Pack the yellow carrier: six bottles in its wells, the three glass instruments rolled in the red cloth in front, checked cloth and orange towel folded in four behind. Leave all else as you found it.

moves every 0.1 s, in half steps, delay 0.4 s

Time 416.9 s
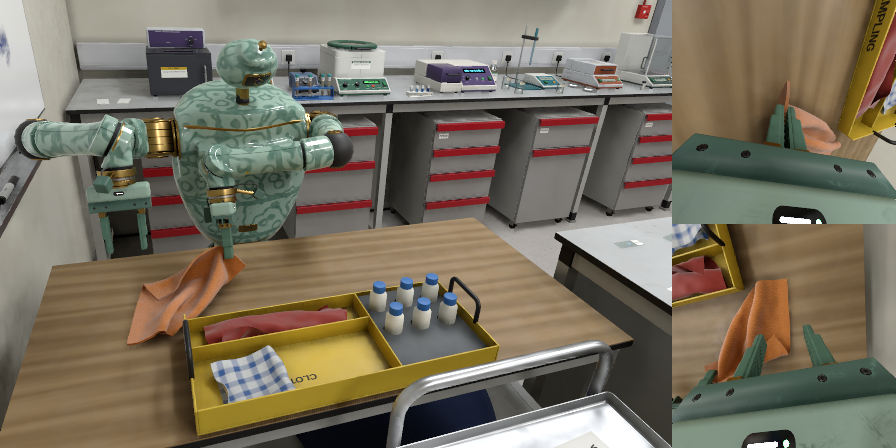C526 R404626463508597476405500467049e340587517 L445649501513593464507463407003e507594545

R509520518508530500500
R509520518508530498497
R509522520508530498500
R509522520508530498500
R509522518508530498500
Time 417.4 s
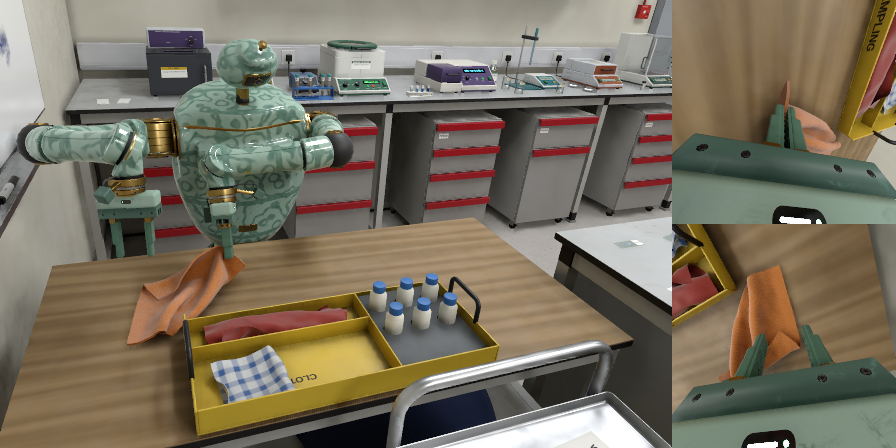C526 R407631467504598480400503491049e342589515 L445649501513593464507463407003e507594545

R509520518508530500500
R509520518508528500500
R511520520508528498497
R511522520508530498497
R509522520508530498500
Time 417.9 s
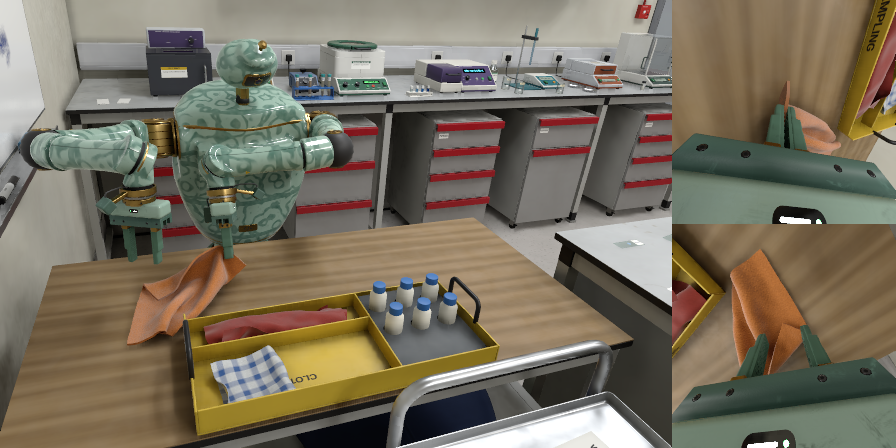C526 R409637472501599487402504520046e344591514 L445649501513593464507463407003e507594545

R509520518508530498500
R509520518508530498500
R508518516508526498500
R508514514506520498500
R507510511504514499500
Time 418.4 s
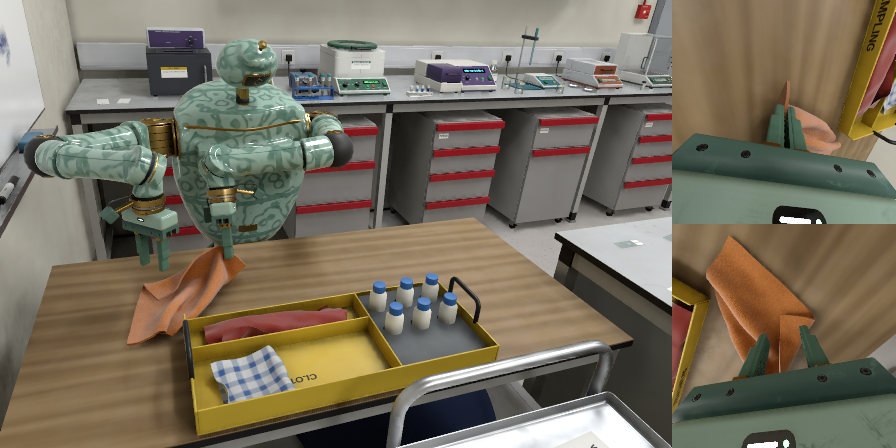C526 R412643477500600494411503546043e346595512 L445649501513593464507463407003e507594545

R504506507502510499500
hold
R501500502
hold
hold
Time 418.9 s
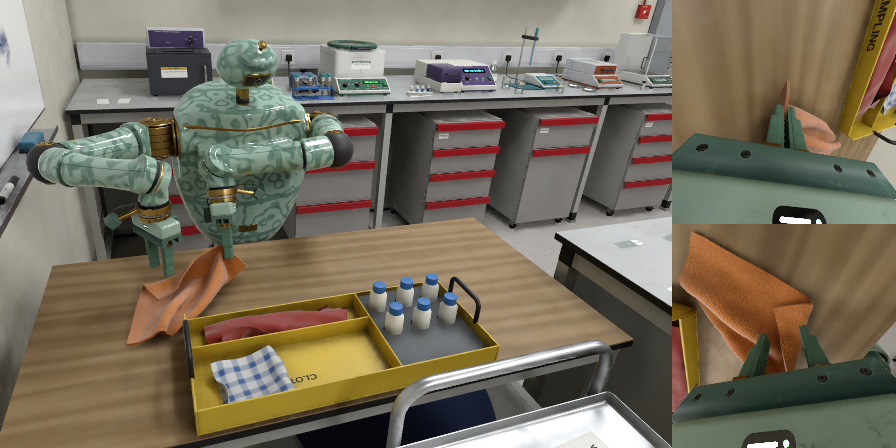C526 R414648480501600499423501564043e347598511 L445649501513593464507463407003e507594545

R499508502
R499516502501500502500
R501524502
R502528499
R501532502
R499532502
